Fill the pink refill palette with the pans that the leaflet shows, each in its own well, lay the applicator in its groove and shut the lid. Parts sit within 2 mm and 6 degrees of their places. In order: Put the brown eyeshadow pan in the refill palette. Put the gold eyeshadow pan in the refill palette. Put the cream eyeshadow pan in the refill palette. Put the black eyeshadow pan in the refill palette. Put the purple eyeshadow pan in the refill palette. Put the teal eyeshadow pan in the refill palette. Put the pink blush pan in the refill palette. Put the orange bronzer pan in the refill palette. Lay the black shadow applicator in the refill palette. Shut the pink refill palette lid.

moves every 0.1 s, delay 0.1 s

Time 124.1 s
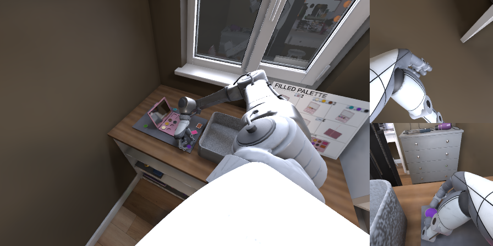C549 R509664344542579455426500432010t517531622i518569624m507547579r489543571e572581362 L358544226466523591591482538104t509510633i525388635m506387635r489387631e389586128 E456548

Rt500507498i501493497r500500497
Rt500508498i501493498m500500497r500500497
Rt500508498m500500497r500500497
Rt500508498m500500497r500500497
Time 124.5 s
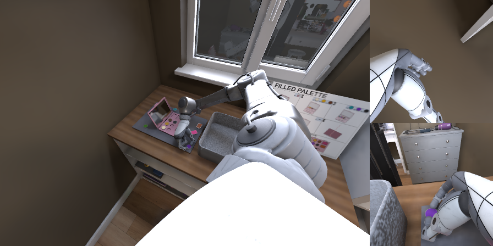C549 R509664344542579455426500432009t517532622i518567623m507547574r489544567e572581362 L358544226466523591591482538104t509510633i525388635m506387635r489387631e389586128 E456548

Rt500508498m500500497r500501497
Rt500508498m500500497r500501497
hold
R500497500500501500500t500508498m500500497r500501497
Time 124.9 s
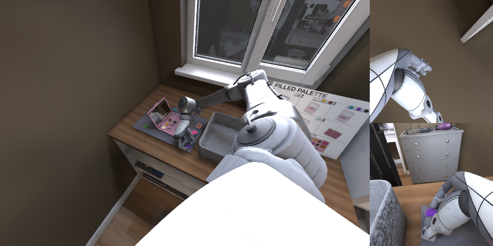C549 R509664344542579455426500432009t517532622i518567623m507547571r489544563e572581362 L358544226466523591591482538104t509510633i525388635m506387635r489387631e389586128 E456548

R500493501
R497488506500504500500
R493485512500507500500t500507498m500502499r500501499
R488487519500510500500
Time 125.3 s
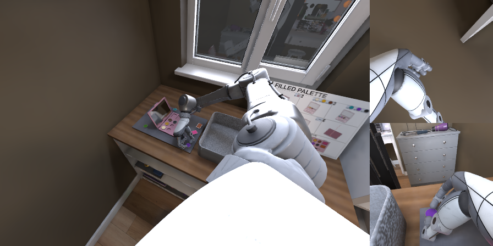C549 R507659347539579453423500437009t517533622i518568624m507548568r489546560e573579363 L358544226466523591591482538104t509510633i525388635m506387635r489387631e389586128 E456548

R484491523499513500500t500506498i501494497
R482494527499516500500t500505498
R481495530500518500500t500506498
R481496531501518500500t500507498i501493497
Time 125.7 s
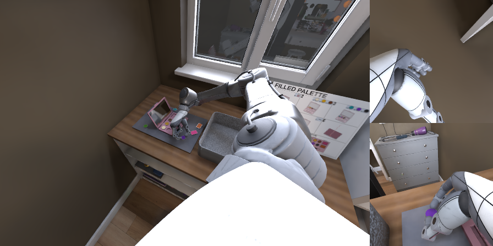C549 R499656358528578444411500455010t517533622i518568624m507549568r489546560e571579363 L358544226466523591591482538104t509510633i525388635m506387635r489387631e389586128 E456548

R482496531501518500500t500507498
R481495531501518500500t500507498
R480495531501517501500t500507498
R481497529501516501500t500507498
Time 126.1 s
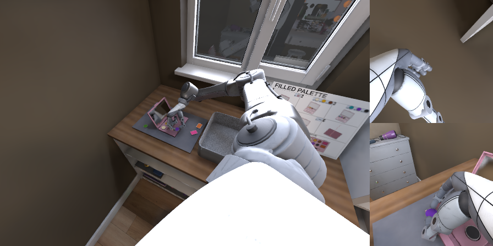C549 R490655371513578439402500479010t517533622i518568624m507549568r489546560e569581363 L358544226466523591591482538104t509510633i525388635m506387635r489387631e389586128 E456548

R484499525501515500500
R488505517501512500500
R491510510501508500500t500507498
R496511504501504500500t500507498
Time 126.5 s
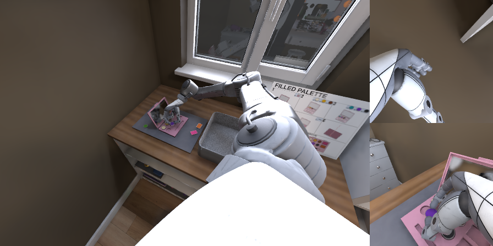C549 R484657379502578438400500496010t517533622i518568624m507549568r489546560e566584363 L358544226466523591591482538104t509510633i525388635m506387635r489387631e389586128 E456548

R499509500t500506498
Rt500504499i501496498
Rt500503499i501497499m500499502r500500502
Rt500503499m500499503r500499503
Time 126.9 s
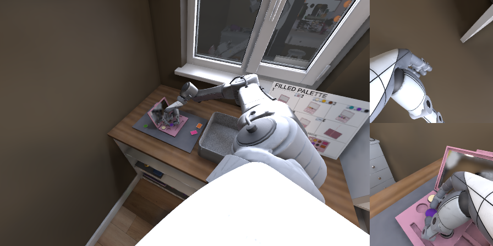C549 R483659380502579438400500498009t517533622i518568624m507549568r489546561e566585363 L358544226466523591591482538104t509510633i525388635m506387635r489387631e389586128 E456548

Rt500503499
Rt500503499m500500502r500499502
R501500500
R501500501
R501500500
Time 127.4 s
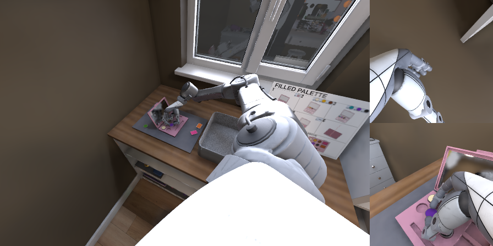C549 R484659380502579438400500498009t517533622i519568624m507548572r489545564e566585363 L358544226466523591591482538104t509510633i525388635m506387635r489387631e389586128 E456548

R501501500
R501502500
R501503499
R501504499
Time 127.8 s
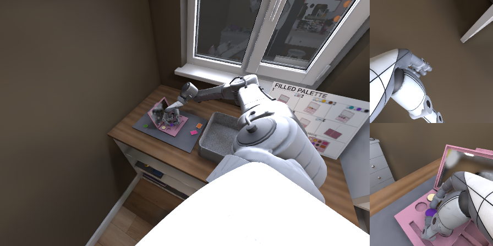C549 R484660380502579438400500498009t517533622i519568624m507548572r489545564e565586363 L358544226466523591591482538104t509510633i525388635m506387635r489387631e389586128 E456548

R500504499
R500502499
hold
hold
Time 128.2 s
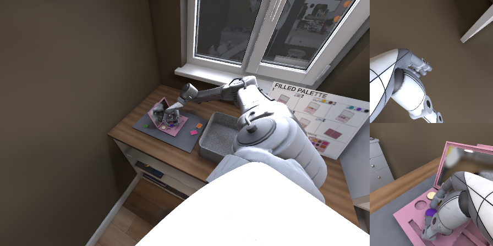C549 R484662380502579438400500498009t517533622i519568624m507548572r489545564e565587363 L358544226466523591591482538104t509510633i525388635m506387635r489387631e389586128 E456548

Rt500501500i500498499
R501498499t500499500i500499500
Ri500501500
Rt500499500
Rt500498500i500503500m500500501r500500501
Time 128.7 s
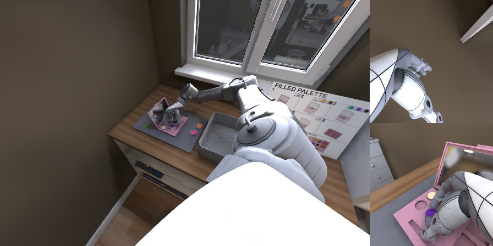C549 R484661380502579439400500498010t517532622i519568624m507548572r489545564e565587363 L358544226466523591591482538104t509510633i525388635m506387635r489387631e389586128 E456548

Rt499497500i499504500m500499504r500499504
Rm500499506r500499505
Rm499499506r500499505
R500498500
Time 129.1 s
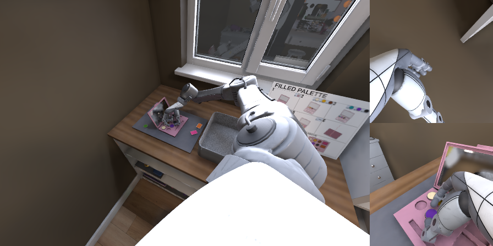C549 R484661380502579438400500498014t516529622i518572624m507547577r489544568e565587363 L358544226466523591591482538104t509510633i525388635m506387635r489387631e389586128 E456548

R501495501m500500502r500500502
R502492504500502500500
R506488510500505500500
R510487517500508501500
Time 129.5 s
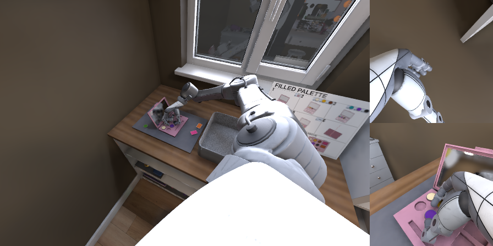C549 R485658382500579438400500501015t516529622i518573624m507547579r489544571e567585363 L358544226466523591591482538104t509510633i525388635m506387635r489387631e390586128 E456548

R515489523501512501500m500500501
R518492528501515500500
R519492531501517500500
R518494531501518500500
